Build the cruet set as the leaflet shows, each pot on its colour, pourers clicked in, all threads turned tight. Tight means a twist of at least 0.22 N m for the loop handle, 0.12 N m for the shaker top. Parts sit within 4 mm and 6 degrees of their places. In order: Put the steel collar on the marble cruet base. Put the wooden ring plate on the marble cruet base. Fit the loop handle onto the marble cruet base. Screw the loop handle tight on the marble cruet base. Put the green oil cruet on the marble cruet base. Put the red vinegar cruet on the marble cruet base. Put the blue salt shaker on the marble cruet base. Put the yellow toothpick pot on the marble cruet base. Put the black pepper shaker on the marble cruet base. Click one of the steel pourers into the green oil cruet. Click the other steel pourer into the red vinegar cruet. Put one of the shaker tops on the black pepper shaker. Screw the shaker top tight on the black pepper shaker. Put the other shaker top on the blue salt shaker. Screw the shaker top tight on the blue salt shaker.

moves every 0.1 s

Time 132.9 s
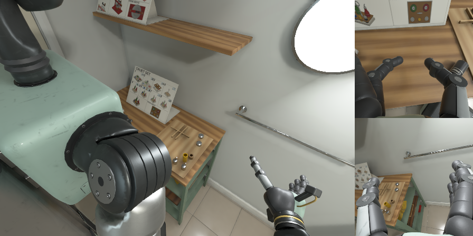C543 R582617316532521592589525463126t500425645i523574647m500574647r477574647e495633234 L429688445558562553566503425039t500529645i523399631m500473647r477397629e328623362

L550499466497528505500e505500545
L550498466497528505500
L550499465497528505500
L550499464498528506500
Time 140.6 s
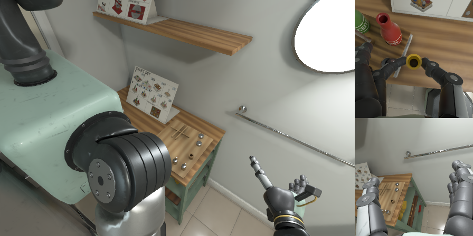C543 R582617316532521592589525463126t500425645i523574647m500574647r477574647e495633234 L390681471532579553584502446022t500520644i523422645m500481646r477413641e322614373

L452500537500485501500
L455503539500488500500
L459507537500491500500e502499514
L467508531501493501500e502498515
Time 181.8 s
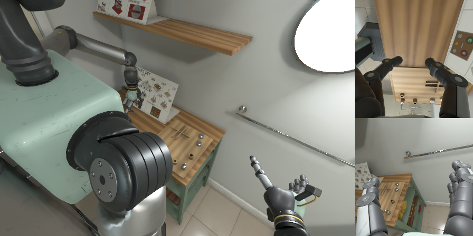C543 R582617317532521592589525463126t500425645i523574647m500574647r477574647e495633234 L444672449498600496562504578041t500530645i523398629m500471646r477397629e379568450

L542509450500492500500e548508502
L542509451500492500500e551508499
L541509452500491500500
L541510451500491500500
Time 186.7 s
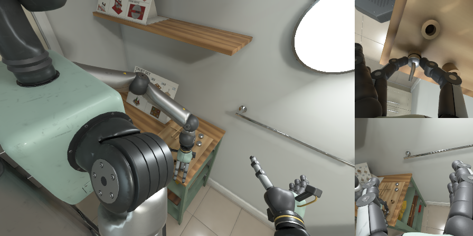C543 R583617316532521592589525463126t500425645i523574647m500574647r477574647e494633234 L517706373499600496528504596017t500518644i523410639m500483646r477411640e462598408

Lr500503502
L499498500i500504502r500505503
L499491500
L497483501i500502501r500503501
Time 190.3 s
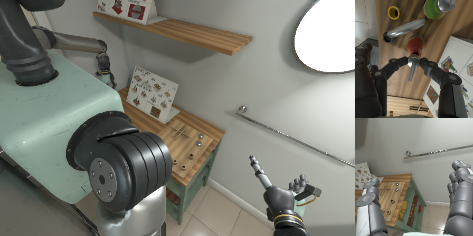C543 R582617317532521592589525463126t500425645i523574647m500574647r477574647e495633234 L389671494498600496551504586017t500518644i523421645m500483646r477423645e354567442

hold
hold
L502501499500500501500
L504502498500500502500
L504503498500500502500
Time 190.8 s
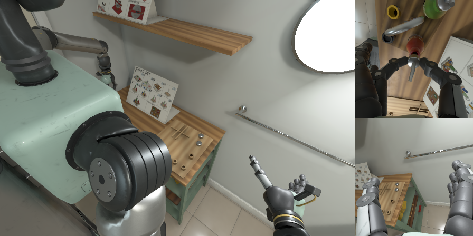C543 R582617317532521592589525463126t500425645i523574647m500574647r477574647e495633234 L390672494497600496551505586017t500518644i523421645m500483646r477423645e356567443

L502503499
L500504499
L499505499
L499505499
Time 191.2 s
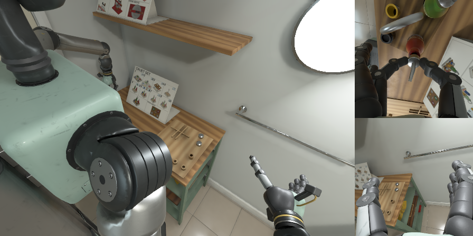C543 R582617317532521592589525463126t500425645i523574647m500574647r477574647e495633234 L391675494496600496551506586017t500518644i523421645m500483646r477423645e357568443

L500505499
L501505499
L500504499
L500504498
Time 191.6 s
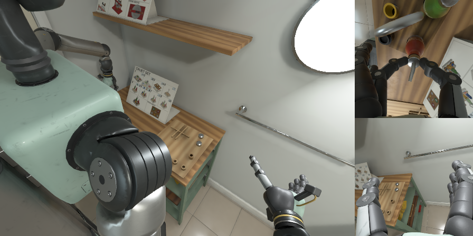C543 R582617317532521592589525463126t500425645i523574647m500574647r477574647e495633234 L391677494496600496551506586017t500518644i523421645m500483646r477423645e358568444

L500505498
L500506499
L500508499t500476489i500501501m500537478
L500511499m500538477
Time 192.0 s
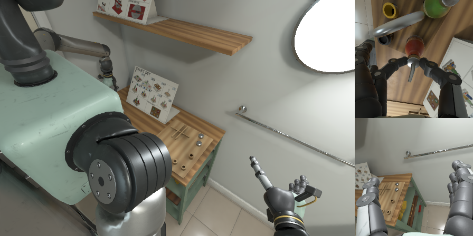C543 R582617316532521592589525463126t500425645i523574647m500574647r477574647e495633234 L391678494496600497551505586017t500518644i523422645m500483646r477423645e359569444

L499512499t500473487m500540476
L499500499
hold
hold
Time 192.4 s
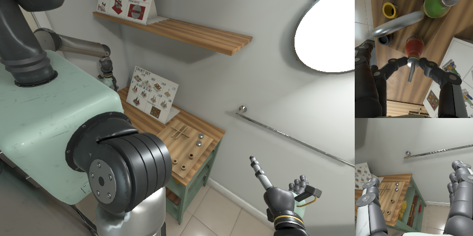C543 R582617317532521592589525463126t500425645i523574647m500574647r477574647e495633234 L391678495496600496551505586017t500517644i523422645m500483646r477423645e359569444

hold
L500501498
hold
L499499500
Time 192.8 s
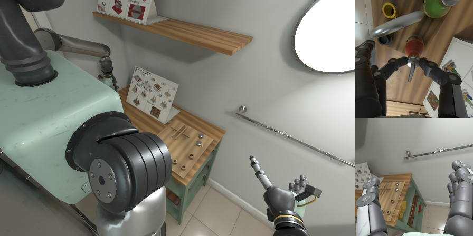C543 R582617317532521592589525463126t500425645i523574647m500574647r477574647e495633234 L391678494496600496551505586017t500517644i523422646m500483646r477423645e359569444

hold
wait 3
Lt500484494m500525489
Lt500499500m500503500
Lt500501500m500499500
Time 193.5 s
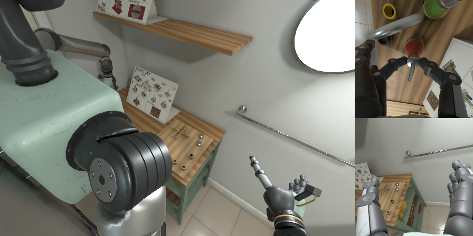C543 R582617317532521592589525463126t500425645i523574647m500574647r477574647e495633234 L390678495496600496551505586019t500518644i523422646m500481647r477423645e359569444

L500500499
Lt500501499m500500499
hold
Lt500504500m500497500
Lt500504500m500497500
hold
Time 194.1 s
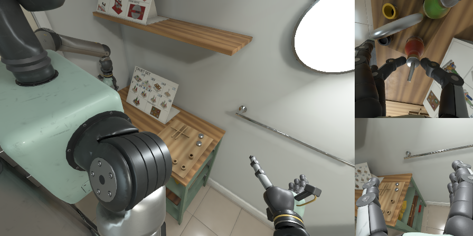C543 R582617317532521592589525463126t500425645i523574647m500574647r477574647e495633234 L391678495496600496551506586026t500522644i523422646m500478646r477423645e359569444

Li500492496r500492496
L500493498t500502501i500486492r500486492
L500482497t500502501i500485491r500486492
L500474497i500487491m500499500r500487492
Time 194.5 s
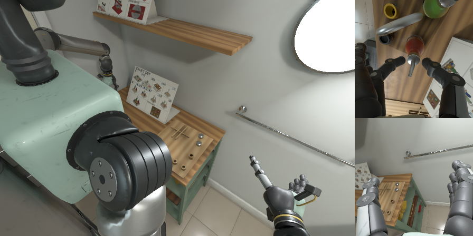C543 R582617317532521592589525463126t500425645i523574647m500574647r477574647e495633234 L391674494496600496551505586030t500524644i523411640m500477646r477412639e357568443

L499473498i500488491r500490493
L499475499i500490493r500492494
L500478499t500501500r500493495
L500483499i500496497
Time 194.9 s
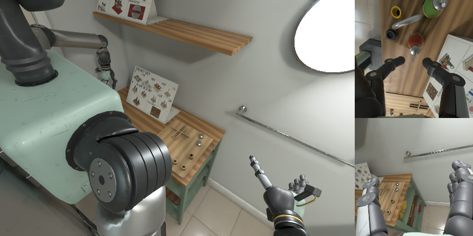C543 R582617317532521592589525463126t500425645i523574647m500574647r477574647e495633234 L391664494496600496551505586031t500525645i523399630m500476646r477401632e354565442

Lr500497497
hold
hold
Lr500496496
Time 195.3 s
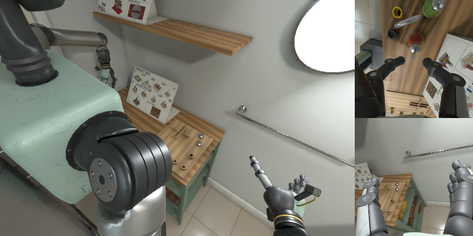C543 R582617317532521592589525463126t500425645i523574647m500574647r477574647e495633234 L391662494496600496551505586032t500526645i523397629m500476646r477401633e354564442

Lr500496496
L500499498r500496496
Lr500496496
Lr500496496
Lr500496496
L500499499
hold
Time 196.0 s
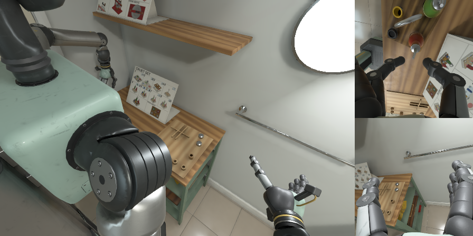C543 R582617317532521592589525463126t500425645i523574647m500574647r477574647e495633234 L391662494496600496551505586032t500526645i523397629m500476646r477401633e354564442

B501492500
Lr500496496 B502477500
B503462500
L506494495501500501500 B503453500
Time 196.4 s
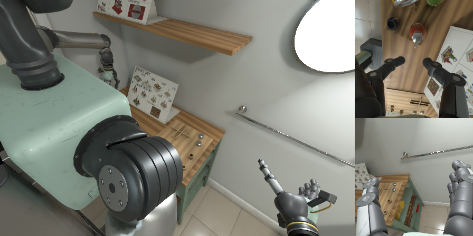C543 R590616311532521592590525463126t500425645i523574647m500574647r477574647e502633229 L399663488496600496551506586032t500526645i523397629m500476646r477402633e361564437

B503451500
Lr500496496 B503456500
L495502501 B502469500
L493504503 B501486500
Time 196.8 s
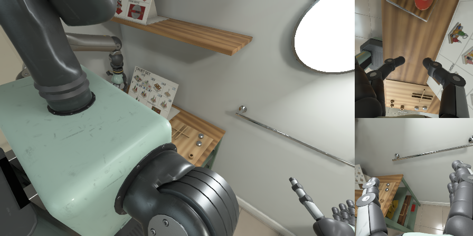C543 R607618299532521593589526463126t500425645i523574647m500574647r477574647e517633218 L415661477495600497551505586032t500526645i523397629m500476646r477402633e376564426

hold
Lr500496496
hold
hold
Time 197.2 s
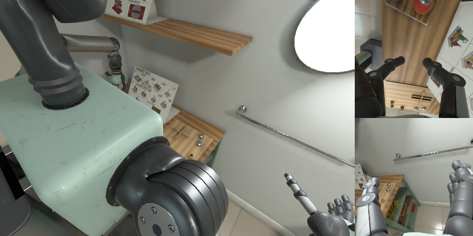C543 R603616302532521592590525463126t500425645i523574647m500574647r477574647e517633218 L412663479496600496551506586032t500526645i523397629m500476646r477402633e376564426

hold
Lr500496496
hold
hold
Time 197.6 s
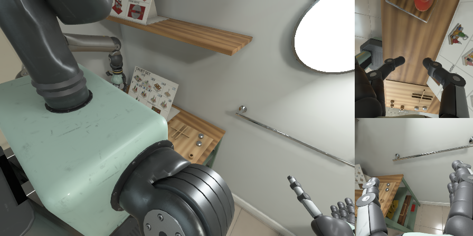C543 R605617300532521592589525463126t500425645i523574647m500574647r477574647e517633218 L414662478495600497551505586032t500526645i523397629m500476646r477402634e377564426

hold
Lr500496496
R500504498e501505500 L500503498e501505500
R501512498e501512500 L501511498e501512500
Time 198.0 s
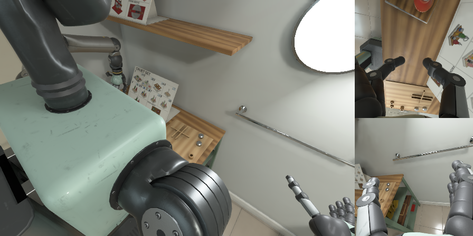C543 R605618301532521592589525463126t500425645i523574647m500574647r477574647e517634218 L413664478495600496551505586032t500526645i523397629m500476646r477403634e376565426

R500519498e500518500 L500518499e501519501
R500520499e500520500 L500519500e501520500
R499517499e501519500 L499517499r500496497e500519500
R499509499e502512500 L499509499e500511500
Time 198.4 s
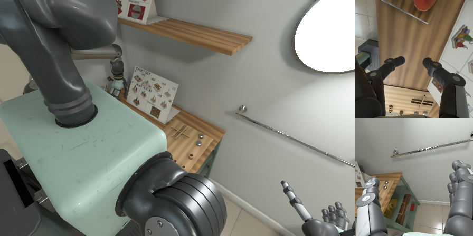C543 R605626301532521592589525463126t500425645i523574647m500574647r477574647e517642218 L413672478495600496551506586032t500526645i523397629m500476646r477402633e377573426

hold
Lr500496496
L500499498
Lr500496497
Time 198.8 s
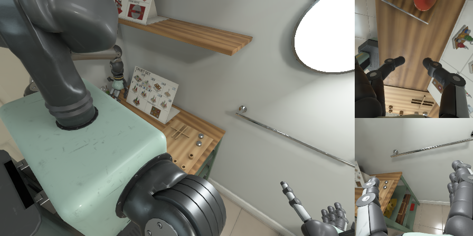C543 R605626300532521592589525463126t500425645i523574647m500574647r477574647e517643218 L413672478495600496551505586032t500526645i523397629m500476646r477401632e376574426

hold
L505500497
L513502493t500501500m500499500r500499499
L527504487500501500500t500504500m500496500
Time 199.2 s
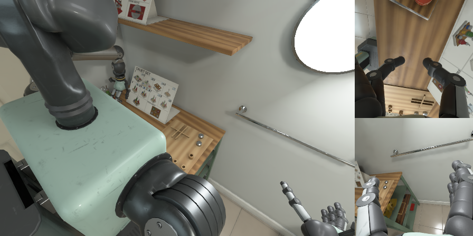C543 R605626301532521592589525463126t500425645i523574647m500574647r477574647e517643218 L417673476495600496551505586033t500526645i523397629m500476646r477397629e377574426

L540507482501503501500t500508500m500492500
L550509478501508501500t500509500m500491500
L556510475502513502500
L557510474503516502500
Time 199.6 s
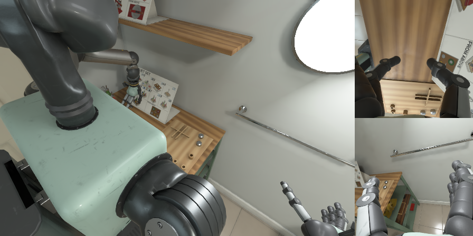C543 R605627301532521592589525463126t500425645i523574647m500574647r477574647e517643218 L440677468492600499563505577049t500534645i523397629m500467646r477398629e388575431

L557510473503519502500e544500511
Re501500500 L555510474504522503500
L557510474504524503500e553502506
L556510474504524502500e552502502
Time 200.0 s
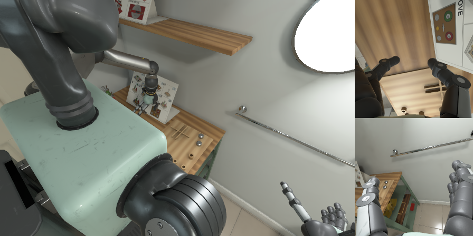C543 R605627300532521592589525463126t500425645i523574647m500574647r477574647e517643218 L465682458489599507585505553051t500535645i523397629m500466646r477398629e409576435

L557508475505525501500
L555511473506526501500
L555511473506527501500
L555510474505526500500
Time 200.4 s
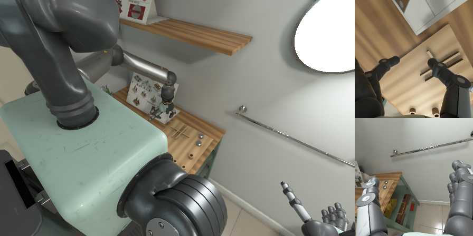C543 R605627300532521592589525463126t500425645i523574647m500574647r477574647e517643218 L491687448492598519599505516051t500535645i523397629m500466646r477398629e431578434

L556510474505526499500
L555510475506525499500
L555510475505524499500
L555510475504522498500
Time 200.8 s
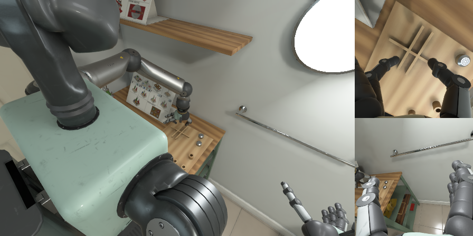C543 R605627300532521592589525463126t500425645i523574647m500574647r477574647e517643218 L516691439502596527598504479051t500535645i523397629m500466646r477398629e451581428

L553511475504520498500
L552511476504517498500e540510472
L550511478503514498500e538509469
L541510482502509498500
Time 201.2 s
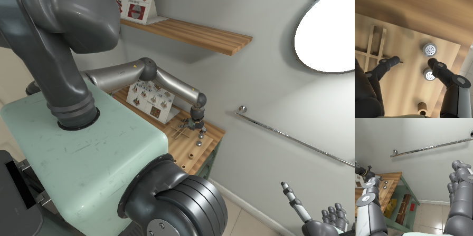C543 R605627300532521592589525463126t500425645i523574647m500574647r477574647e517643218 L540697430510595530590504457051t500535645i523397629m500466646r477398629e469586416

L528508488501504498500
L513506495500501499500
L503501499
L499499500
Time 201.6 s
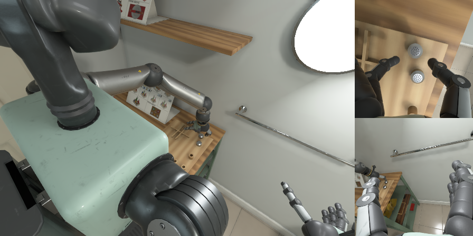C543 R605627300532521592589525463126t500425645i523574647m500574647r477574647e517643218 L546699428512595531589504455051t500535645i523397629m500466646r477398629e476589410

hold
hold
hold
hold
L498499501
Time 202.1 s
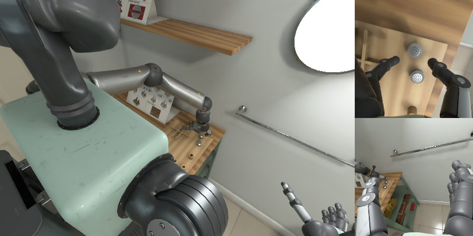C543 R605627300532521592589525463126t500425645i523574647m500574647r477574647e517643218 L546699428512594531589503455051t500535645i523397629m500466646r477398629e476589410

hold
hold
hold
L501508502
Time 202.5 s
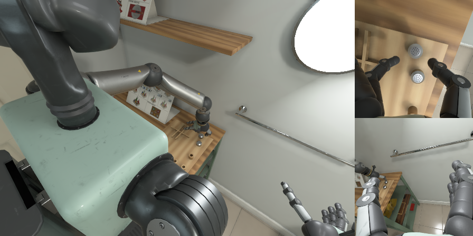C543 R605627300532521592589525463126t500425645i523574647m500574647r477574647e517643218 L546699428512594531589503455051t500535645i523397629m500466646r477398629e476589411

L502518504
L502520505
L502517505t500499500m500501500
L500514504
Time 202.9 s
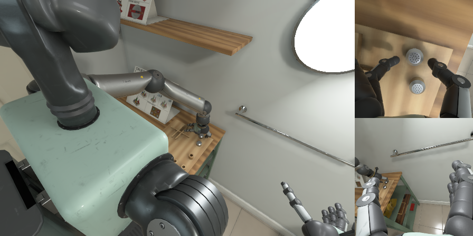C543 R605627300532521592589525463126t500425645i523574647m500574647r477574647e517643218 L547707431512595530589504455051t500535645i523397629m500466646r477398629e478595407

L500510503t500494499i500501501m500510499r500502501
L500505503t500499500i500501500m500501500r500500499
Lt500499500m500502500r500499499
Lt500490499i500502501m500512498r500501502
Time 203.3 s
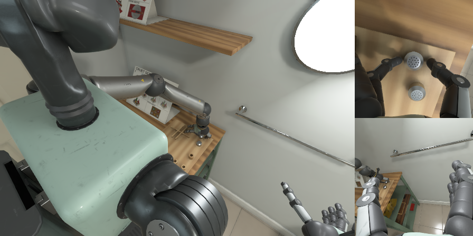C543 R605627300532521592589525463126t500425645i523574647m500574647r477574647e517643218 L548710431512594530589503455045t500533644i523400631m500470646r477399629e478597405

Lt500485497i500503503m500521494r500503503
Lt500479495i500504503m500528490r500506505
L497501500t500477493i500505504m500528488r500506505
Li500505504r500506505
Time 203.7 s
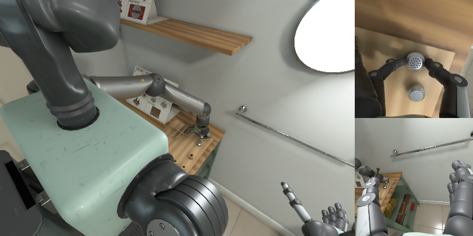C543 R605627300532521592589525463126t500425645i523574647m500574647r477574647e517643218 L548710432513594530589503455029t500527644i523405636m500480644r477403633e478597405

Lt500477492i500506504m500528488r500506505
Li500504503m500529487r500507505
Lr500507504
Li500503502r500505503
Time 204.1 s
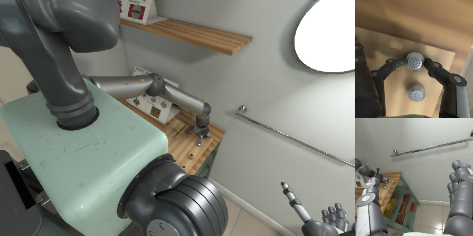C543 R605627300532521592589525463126t500425645i523574647m500574647r477574647e517643218 L548710432512594530589503455029t500526644i523410639m500479644r477410639e478597405

Li500501501r500506503
L497500500r500507504
L496493500
L493485501r500505503
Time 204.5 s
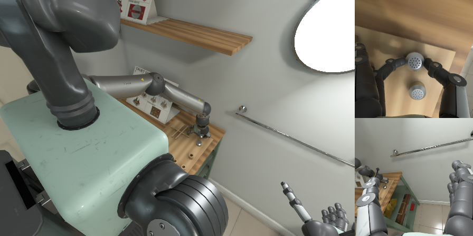C543 R605627300532521592589525463126t500425645i523574647m500574647r477574647e517643218 L547708432512594530589503455029t500526644i523412641m500479645r477418644e478597406

L484479506t500484495m500522492r500504502
L470480509t500490498i500500499m500513497
L455482514500497500500m500514496
L444485517500493500500i500499499
